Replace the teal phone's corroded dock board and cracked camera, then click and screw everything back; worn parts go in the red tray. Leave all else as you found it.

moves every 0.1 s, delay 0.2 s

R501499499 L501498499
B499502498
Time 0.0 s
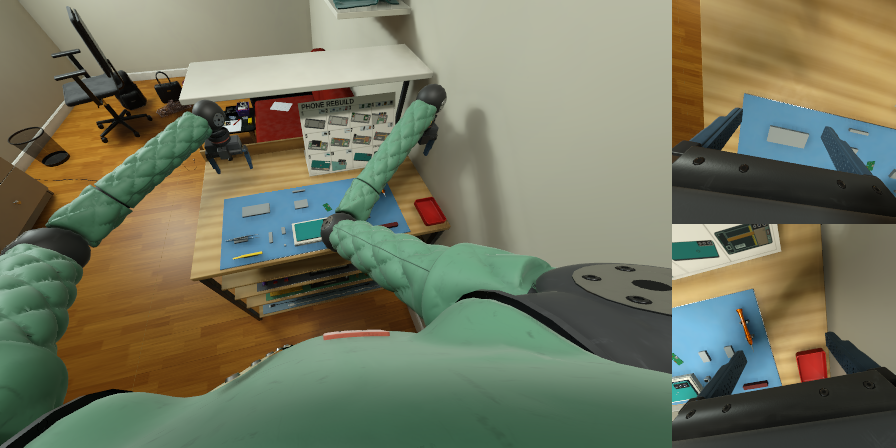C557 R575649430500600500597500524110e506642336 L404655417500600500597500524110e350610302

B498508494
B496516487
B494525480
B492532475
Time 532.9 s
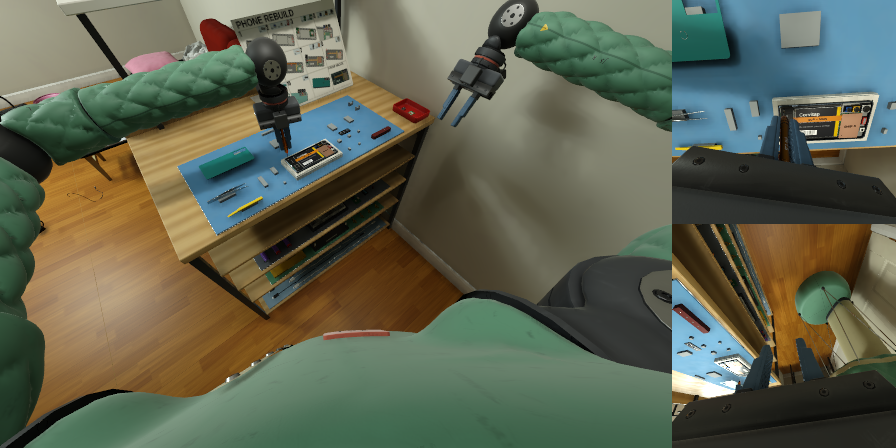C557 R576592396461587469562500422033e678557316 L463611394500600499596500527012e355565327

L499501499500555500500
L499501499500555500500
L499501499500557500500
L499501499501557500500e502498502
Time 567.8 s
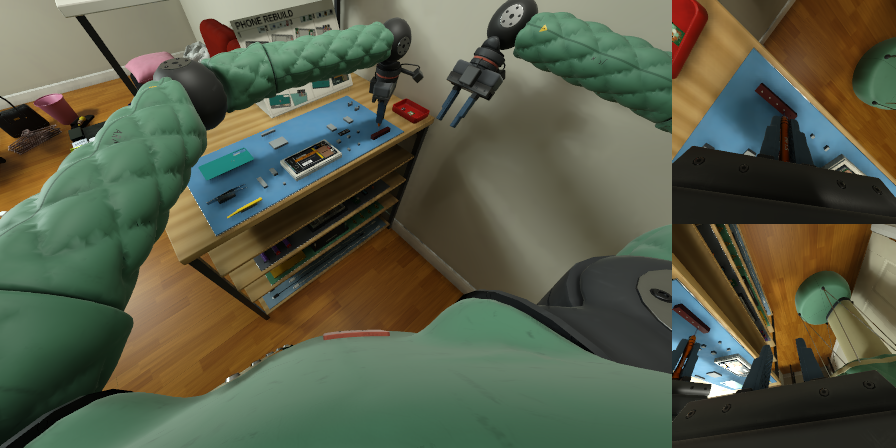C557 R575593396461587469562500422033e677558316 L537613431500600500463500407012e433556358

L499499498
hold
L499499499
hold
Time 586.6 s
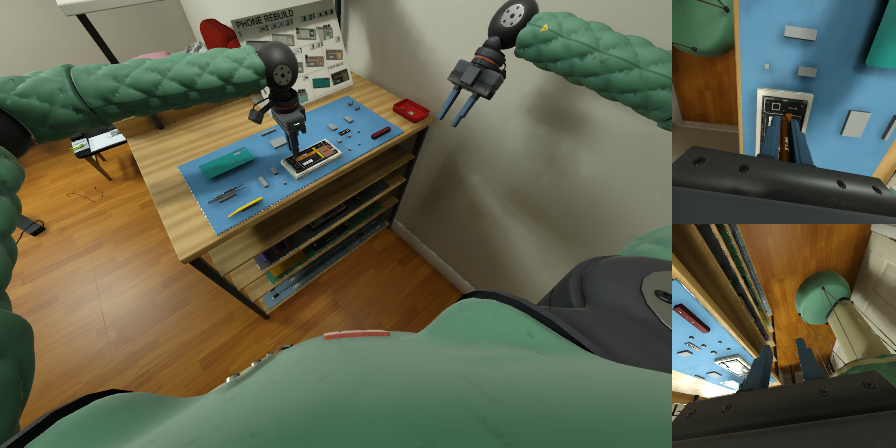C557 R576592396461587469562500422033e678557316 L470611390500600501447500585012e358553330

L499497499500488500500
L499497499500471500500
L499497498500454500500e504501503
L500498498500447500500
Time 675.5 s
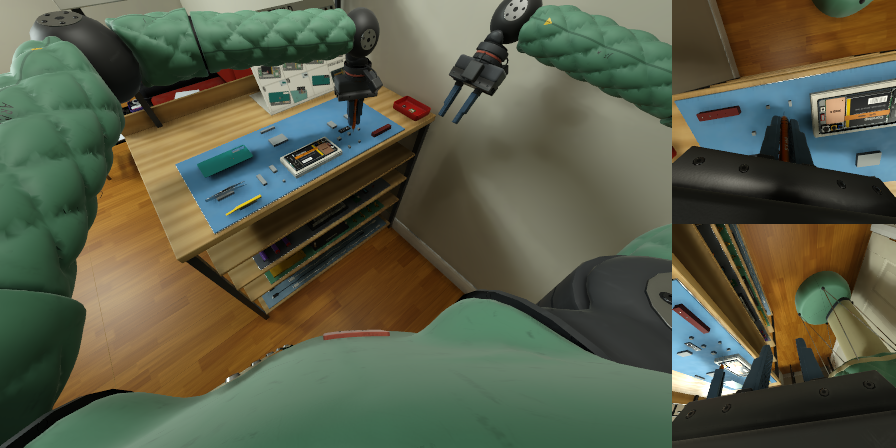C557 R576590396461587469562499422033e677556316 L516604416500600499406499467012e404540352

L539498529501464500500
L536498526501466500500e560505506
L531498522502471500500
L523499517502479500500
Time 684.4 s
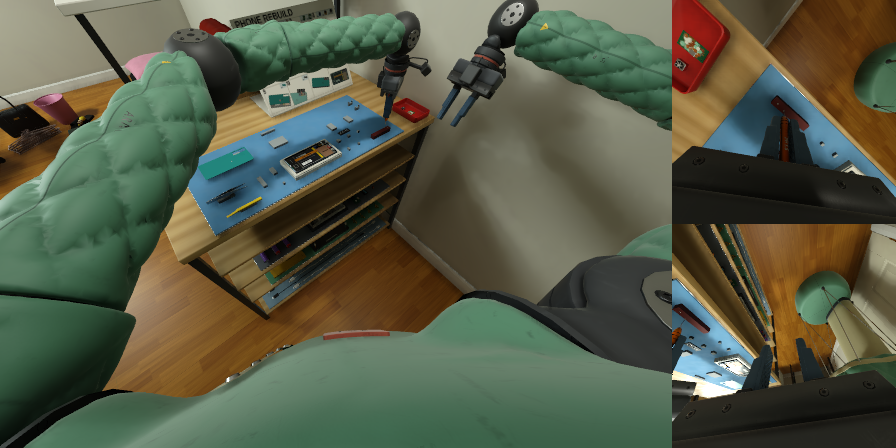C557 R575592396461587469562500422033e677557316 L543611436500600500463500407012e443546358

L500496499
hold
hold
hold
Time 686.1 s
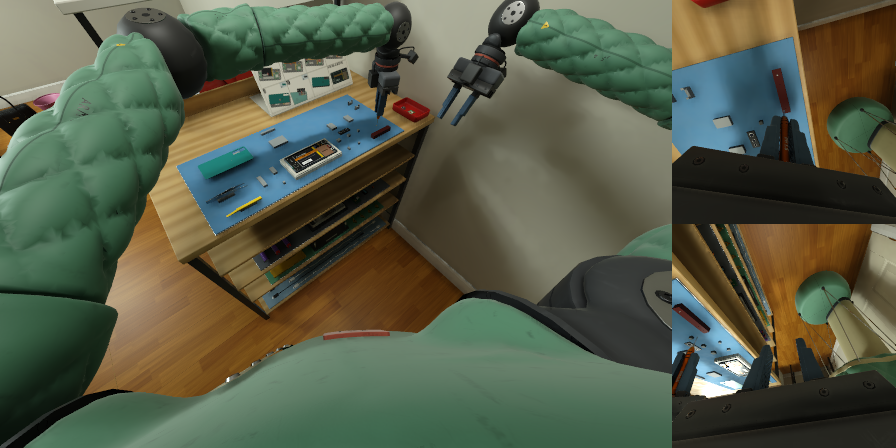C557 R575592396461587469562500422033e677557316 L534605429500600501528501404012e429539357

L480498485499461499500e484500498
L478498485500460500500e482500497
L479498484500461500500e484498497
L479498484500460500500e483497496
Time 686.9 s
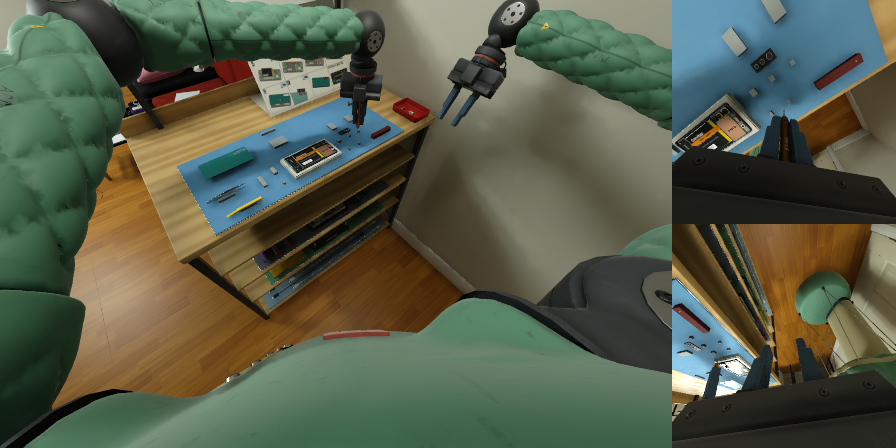C557 R575592396461587469562500422033e677557316 L517606416500600500599500489012e408533353

L480499484500461500500e486495495
L479499484500461500500e484496494
L479498484500461500500e484497494
L479498485500461499500e485497494
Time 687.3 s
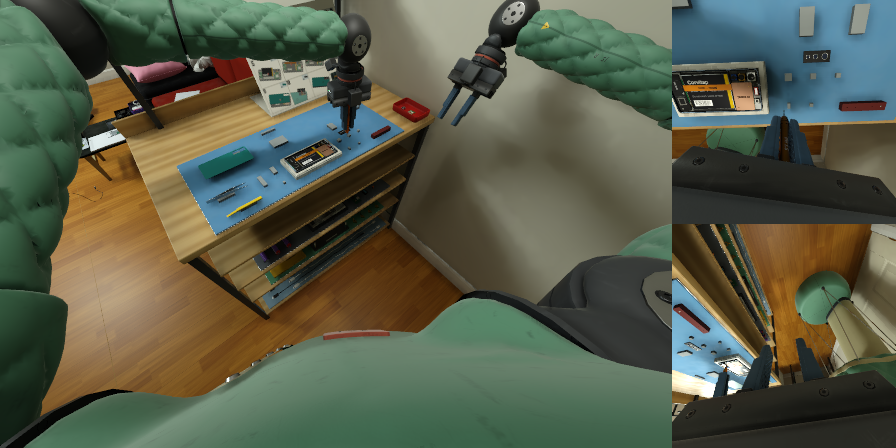C557 R576592396461587469562500422033e677557316 L508606410500600500589500546012e398529349

L479499485500461500500e485495493
L480499485499462500500e488495494
L482498486499465500500
L485498488500471500500
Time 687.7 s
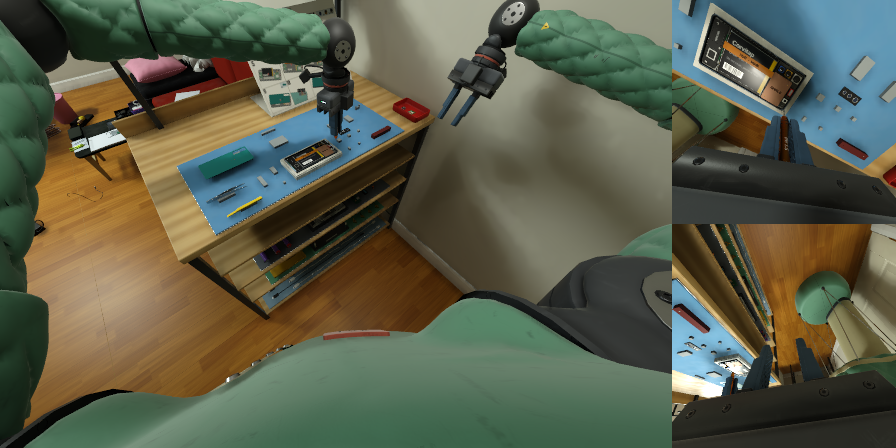C557 R576592396461587469562500422033e677557316 L499606404500600500548500587012e389525345

L488500491500479500500
L493502494500487500500
L496505496500492500500
L498505498500496500500
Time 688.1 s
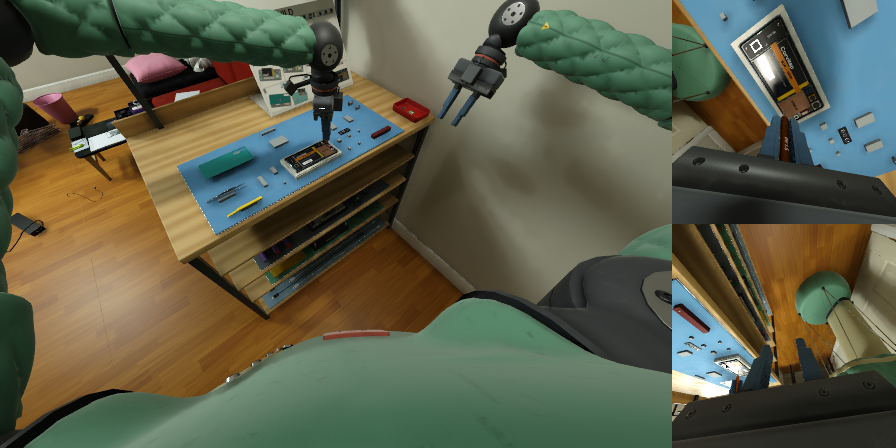C557 R576592396461587469562500422033e677557316 L493606399500600500507500600012e383522342

L498504498
L499502498
hold
hold
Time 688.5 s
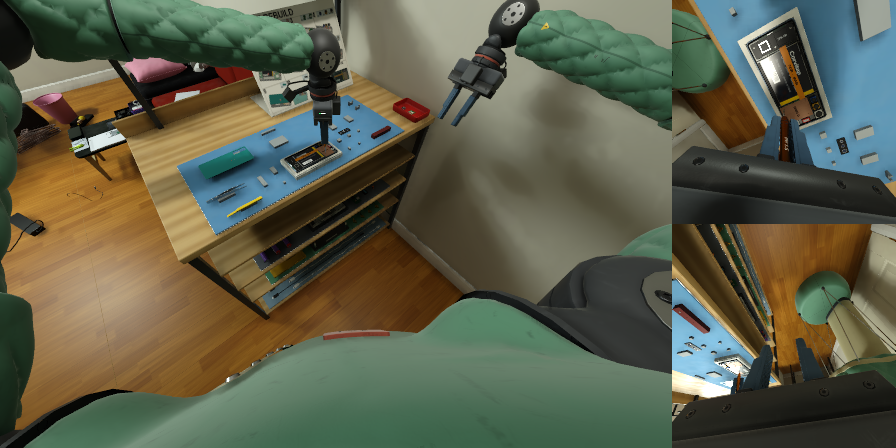C557 R576592396461587469562500422033e677557316 L492609398500600500499500600012e382523342

hold
hold
hold
hold
L499499499500499500500
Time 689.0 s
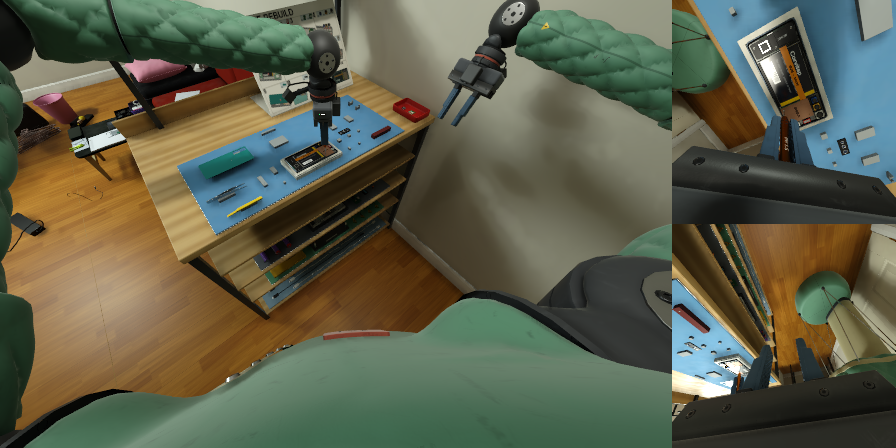C557 R576592396461587469562500422033e677557316 L492609398500600500499500600012e382523342

L500500500500498500500
L500500500500495500500e506501503
L499499499500491500500
L499498498500488500500
L500498498501487500500
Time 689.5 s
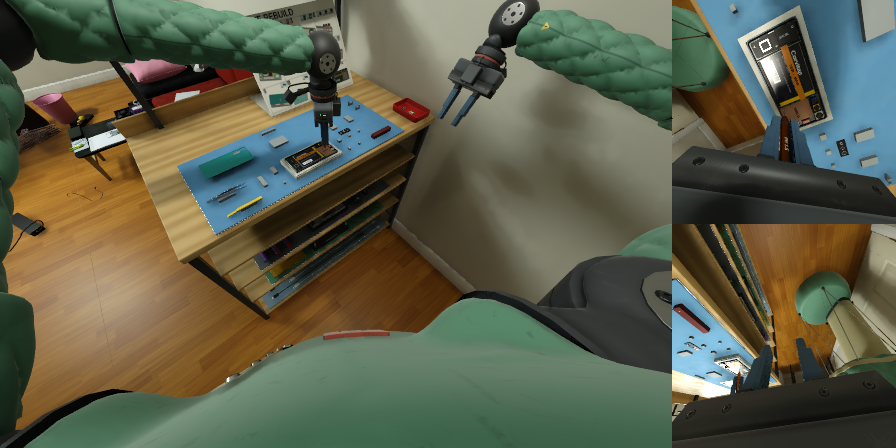C557 R576592396461587469562500422033e677557316 L492610399500600500495500600012e383523342

L499498499501491500500
L499498499
L499498499500499500500
hold
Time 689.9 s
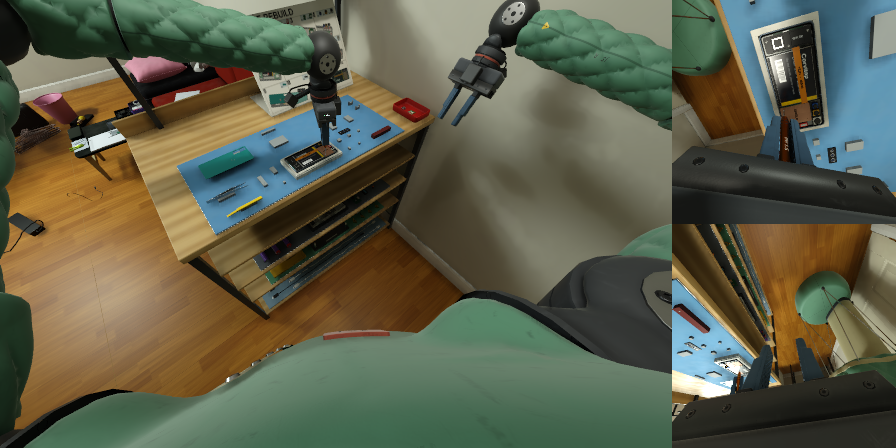C557 R576591396461587469562500422033e677557316 L492609399500600500479500598012e383521342

hold
L500501498500501500500
L501502498500506500500
L501501499500525499500e505511505
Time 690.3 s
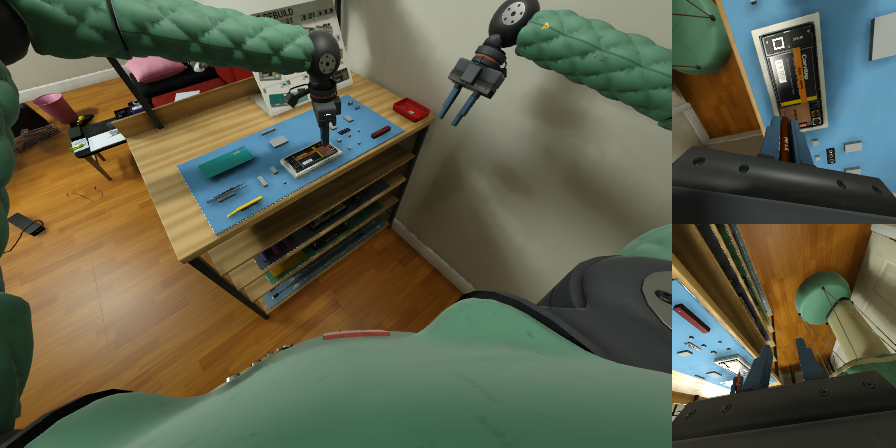C557 R576592396461587469562500422033e677557316 L492609399500600500478500598012e383521342

L500499499500544499500
L499499499500553500500e501516504
L499500499500556500500
L499499499500556500500e503513504
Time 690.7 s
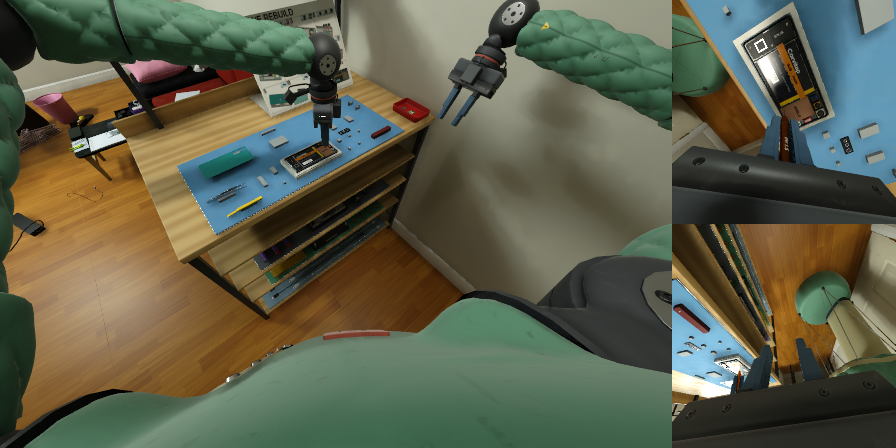C557 R576592396461587469562500422033e677557316 L493610399500600500513500599012e383524342

L499499499500554500500
L499499499500556500500e503513504
L499499498500555500500
L499499499500555500500e504512504
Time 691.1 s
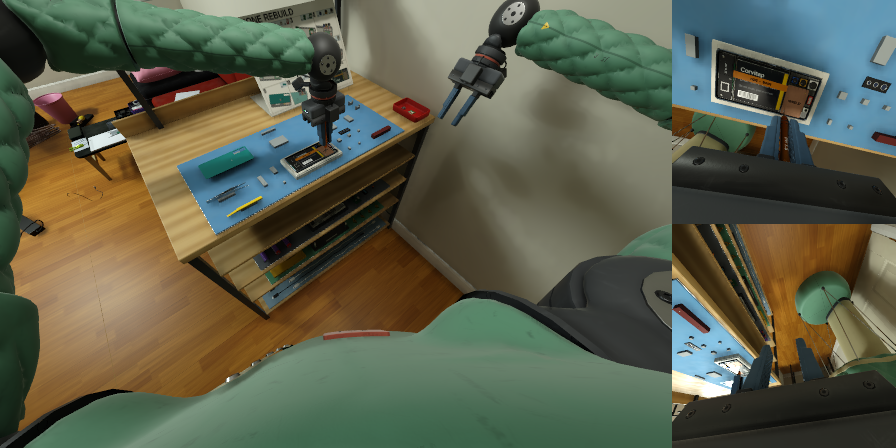C557 R576591396461587469562500422033e677557316 L492610399500600500582500557012e382528343

L499499499500555500500
L500499499500556500500e505510504
L500499498500556500500
L500499498500556500500e505511504
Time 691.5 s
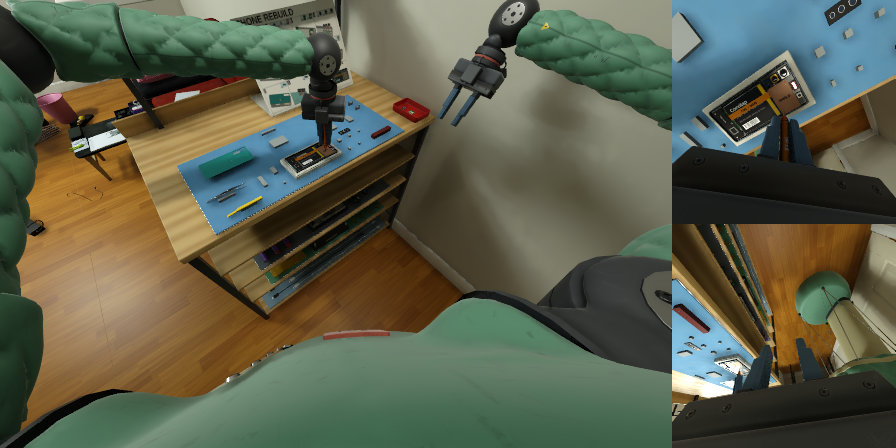C557 R576592396461587469562500422033e677557316 L492610399500600500598500478012e381532343

L499499499500554500500
L499499499500555500500e504508503
L500499499500555500500
L500499499500555500500e504508503
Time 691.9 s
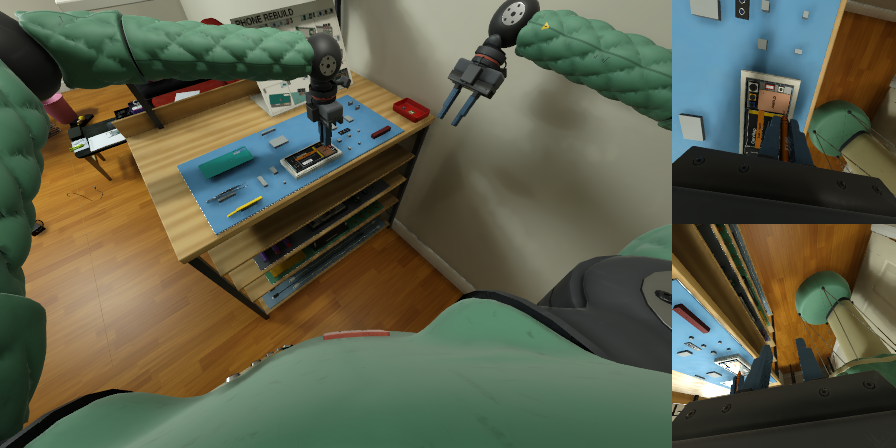C557 R576592396461587469562500422033e677557316 L492610399499600500549500413012e380535343

L500499499500554500500
L499499499500556500500e504509503
L499499498500556500500
L499499499500554499500e502509502
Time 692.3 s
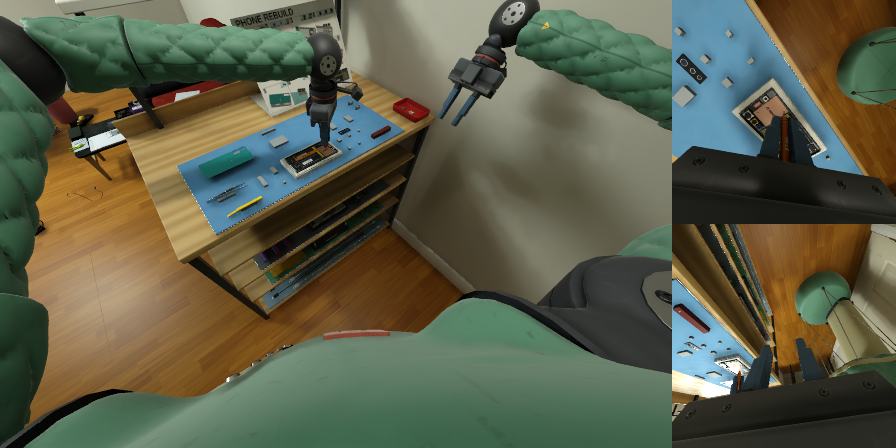C557 R576592396461587469562500422033e677557316 L493610399499600500469500405012e380537343

L500499499500554499500
L500499499500555500500e504509503
L500499498500555500500
L500499498500556500500e503506502
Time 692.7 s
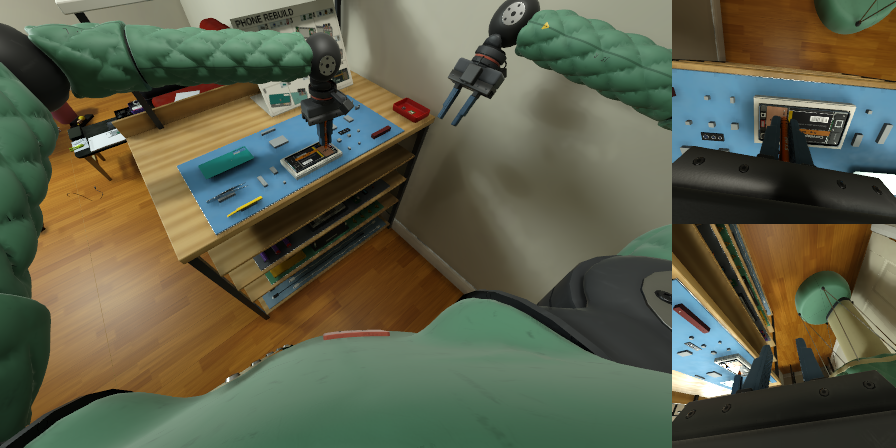C557 R576592396461587469562500422033e677557316 L492610399500600500409500458012e379539343

L499499499500555500500
L499499499500554500500e503506502
L499499499500552499500
L499499499500540500500
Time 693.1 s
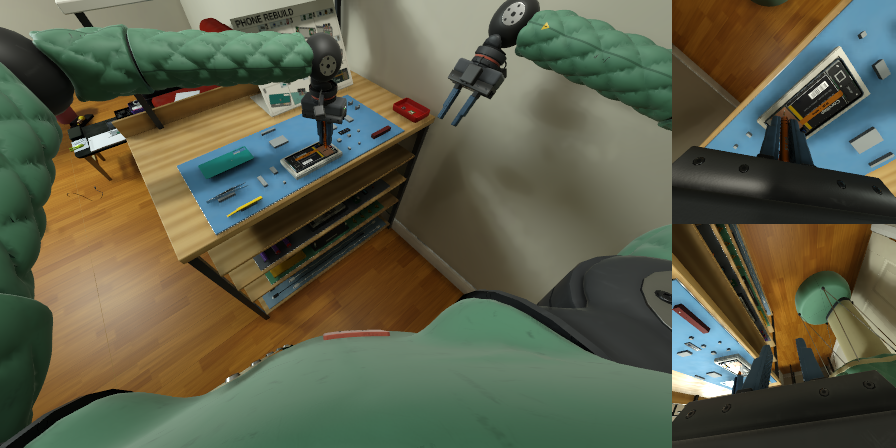C557 R576592396461587469562500422033e677557316 L493610399500600500408500540012e379541343

L499499499500523500500
L499499499500511500500
hold
hold
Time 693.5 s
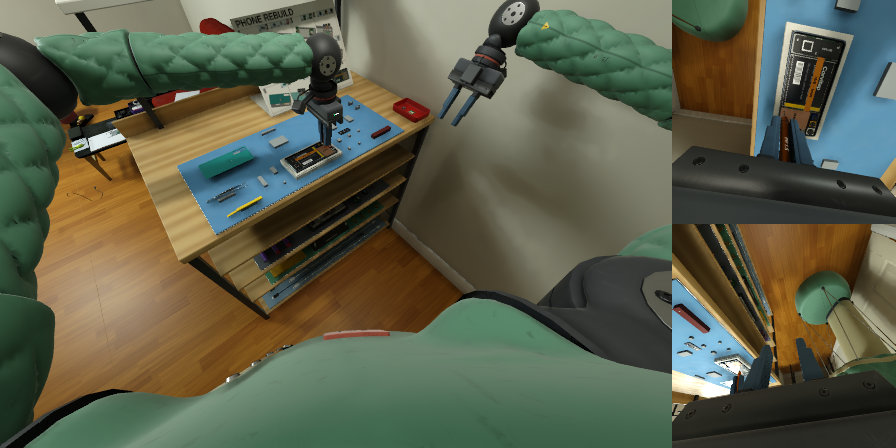C557 R576592396461587469562500422033e677557316 L493610399500600500446500584012e379542343

L499498499500496500500
L499497499500489500500e504500502
L500497499501471500500
L500497498501454500500e504499502
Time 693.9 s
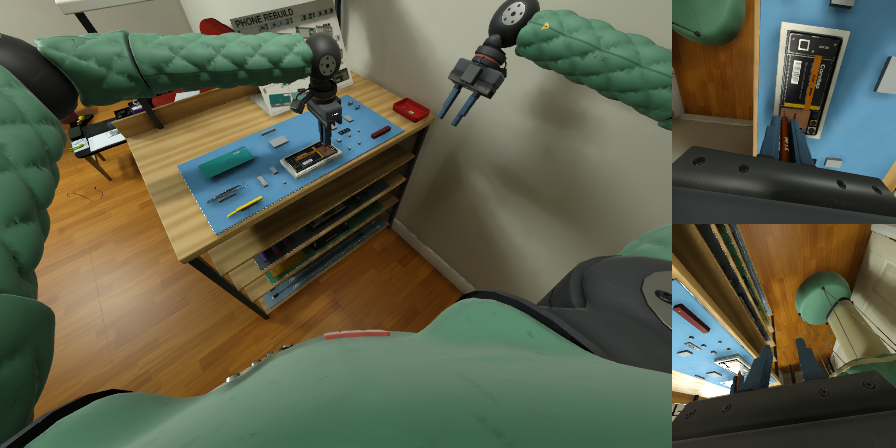C557 R576592396461587469562500422033e677557316 L492610399500600500446500584012e379543343

L499497498500446500500e504499502
L499498499500445500500e506499503
L499499499500445500500e506499503
L500498499500445500500
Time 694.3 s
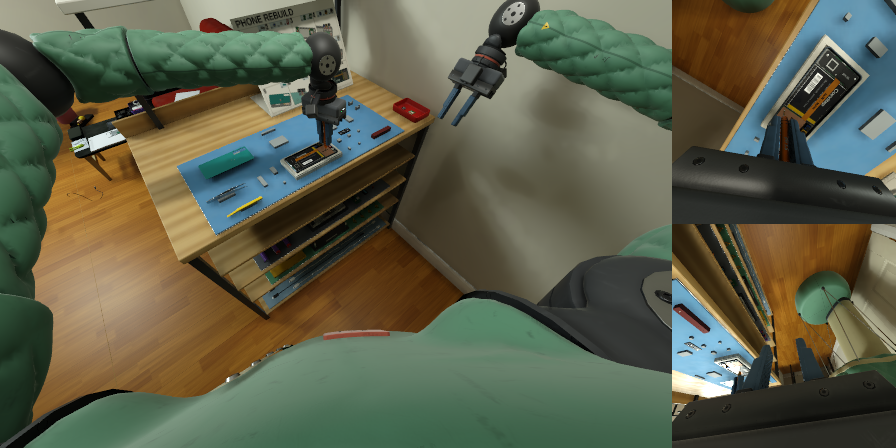C557 R576592396461587469562500422033e677557316 L492610398500600500408500540012e379541343

L500498499500445500500e507498503
L499499498500444500500
L499498499500444500500e507497503
L499498499500445500500
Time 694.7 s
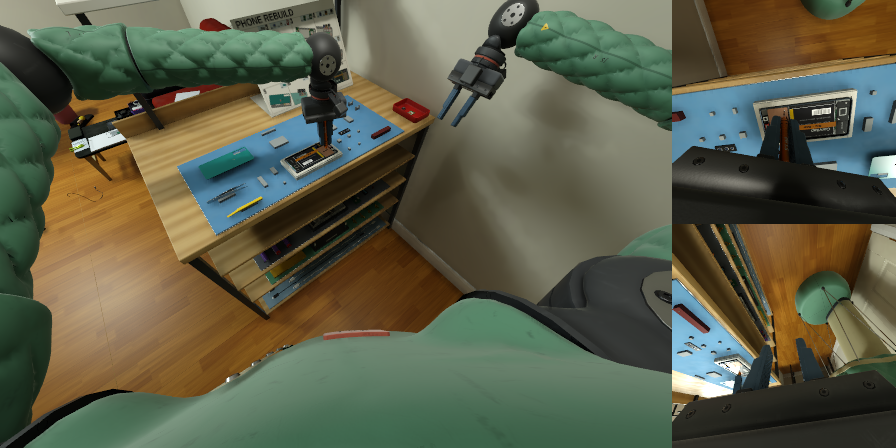C557 R576592396461587469562500422033e678557316 L493610399500600500408500461012e380539343

L500498499500445500500
L499499498500445500500e506499503
L499498499500445500500
L499498499500445500500e507497503
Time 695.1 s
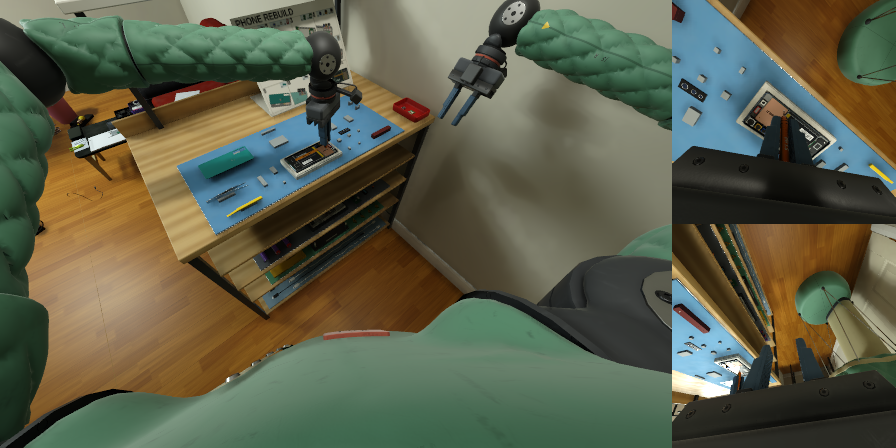C557 R576591396461587469562500422033e677557316 L493610399500600500468500405012e380537343

L500499498500444500500
L500498499500445500500e507497503
L499498499500445500500
L499498499500445500500e505497502
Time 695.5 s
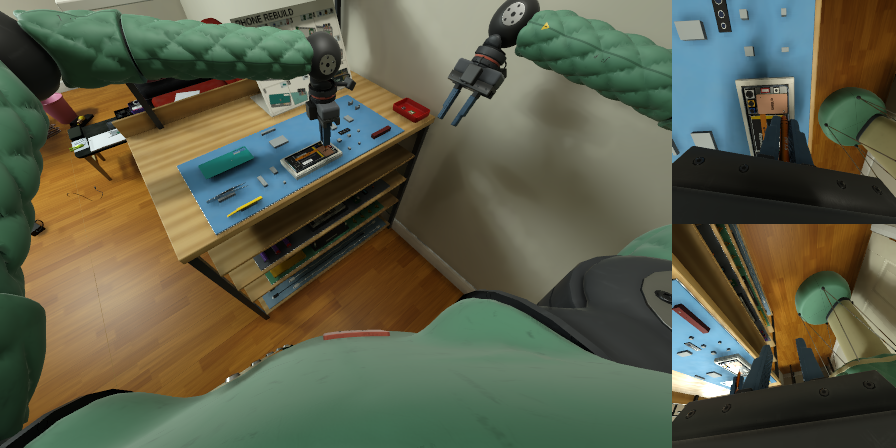C557 R576592396461587469562500422033e677557316 L492610398500600500548500412012e380534343

L499499498500445500500
L500498499500444500500e508495503
L500498499500446500500
L499498499500446500500
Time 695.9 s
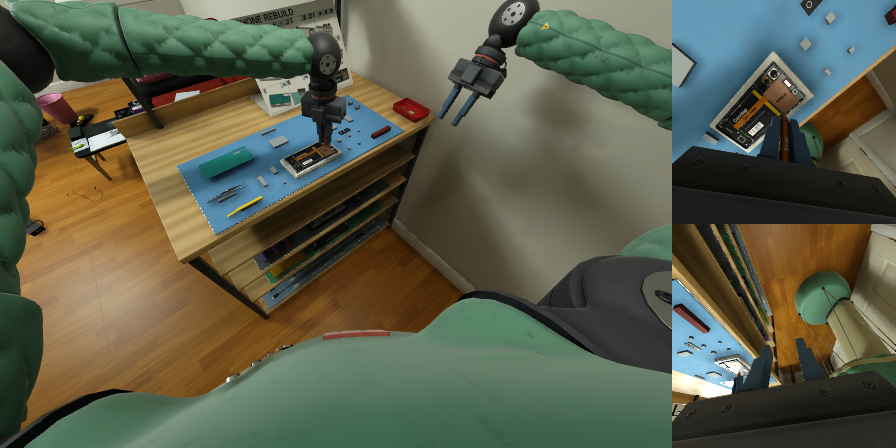C557 R576592396461587469562500422033e677557316 L492610398500600500597500477012e381531343

L499499498500445500500e505498502
L499498499500445500500
L500498499501445500500e507493502
L499499499500444500500
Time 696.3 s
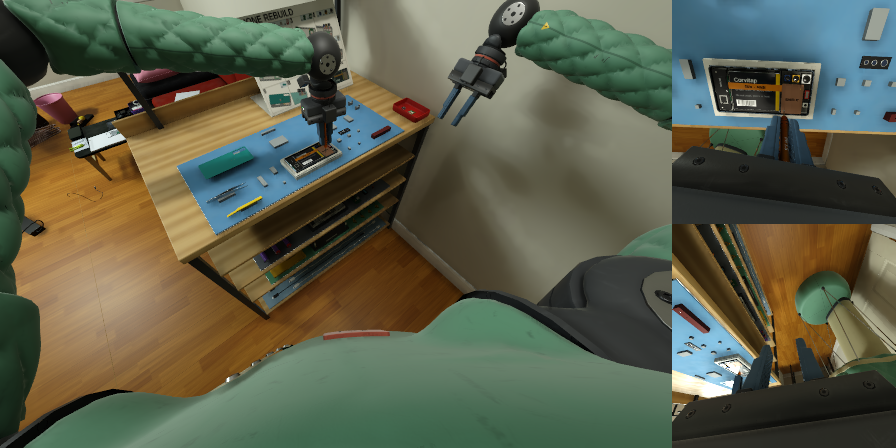C557 R576592396461587469562500422033e677557316 L492610398500600499583500555012e382528342

L499498499500445500500e508493502
L499498499500449500500
L499498498500465500500
L499498498500482500500
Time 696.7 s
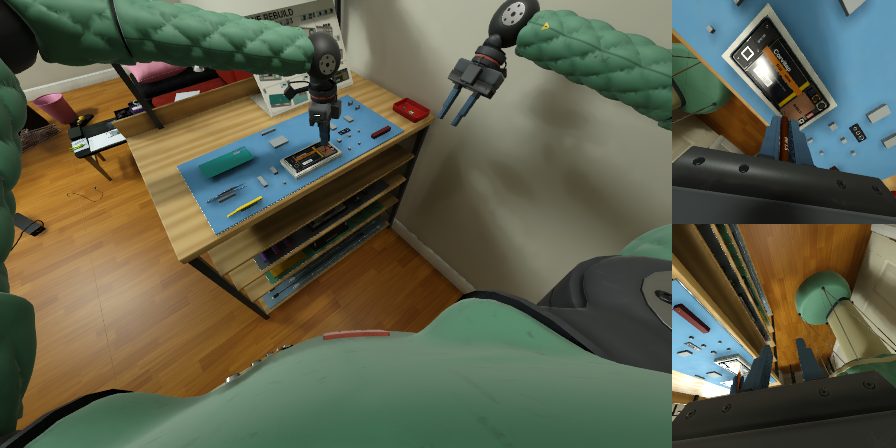C557 R576592396461587469562500422033e677557316 L493610399500600499515500599012e383523342

hold
L500498499
hold
hold
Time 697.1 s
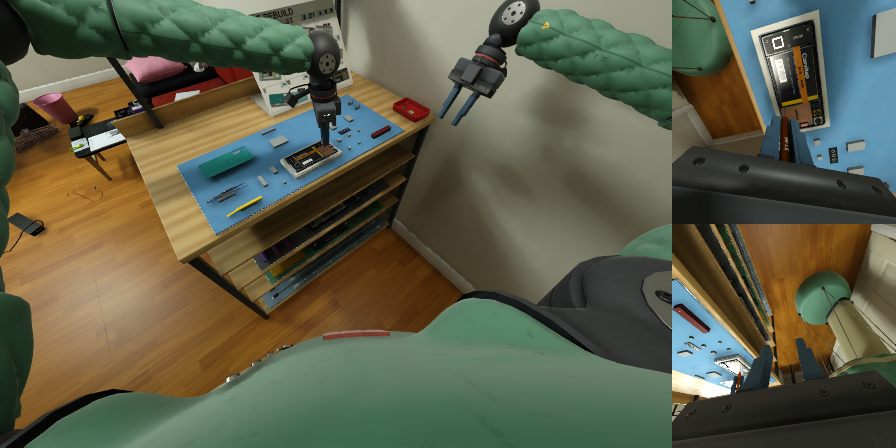C557 R576591396461587469562500422033e677557316 L492609398500600499480501598012e383521342

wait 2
L499500499
L499502499501505500500
L499501499501524500500e504508504
L499500499500544500500
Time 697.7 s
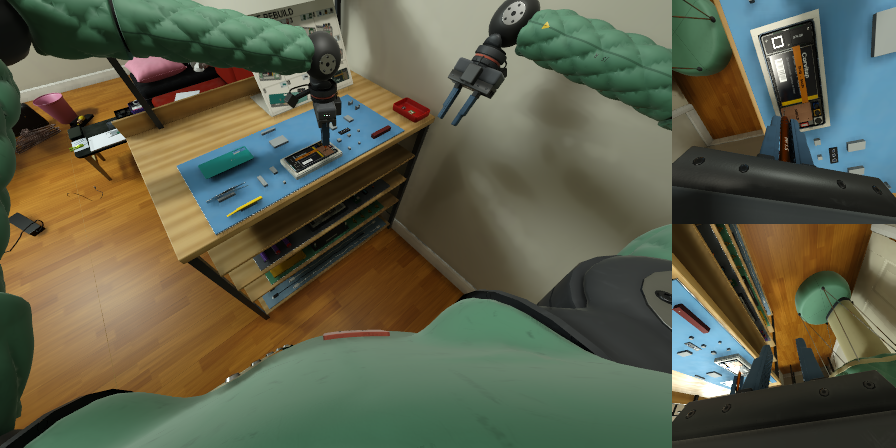C557 R576591396461587469562500422033e677557316 L492610399500600500481500598012e383521342

L499500499500553500500e501515504
L499500499500555500500
L499500499500556500500e502515504
L499500499500554499500
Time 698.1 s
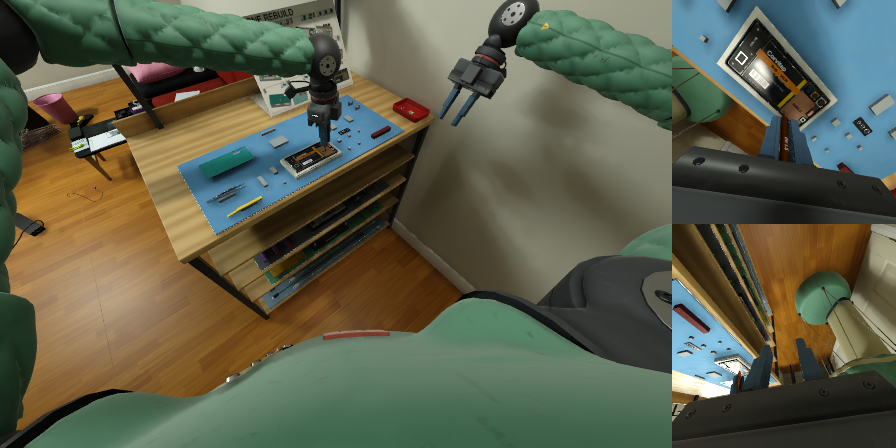C557 R576592396461587469562500422033e677557316 L492610399500600500545500589012e383524342

L499500499500554499500e503514504
L499500499500555500500
L500500499500555500500e504512504
L499500499500555500500
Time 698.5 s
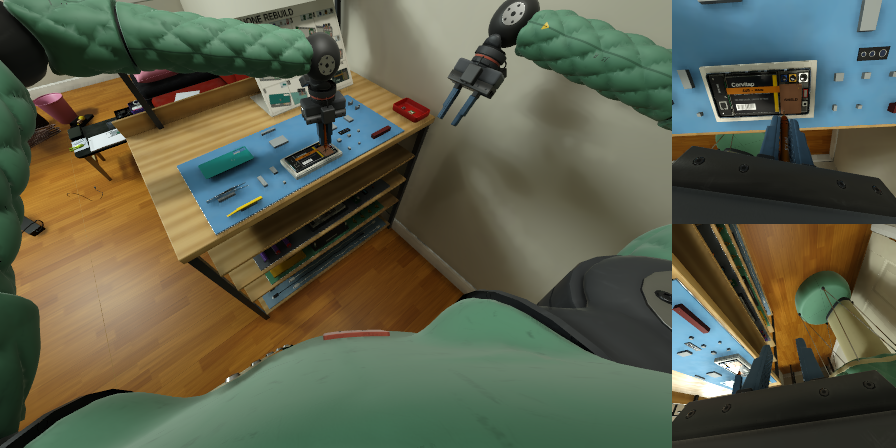C557 R576591396461587469562500422033e677557316 L492610399500600499596500528012e381529342

L499500499500554500500e504512504
L499500499500555500500
L500500499500555500500e503510503
L500500498500556499500
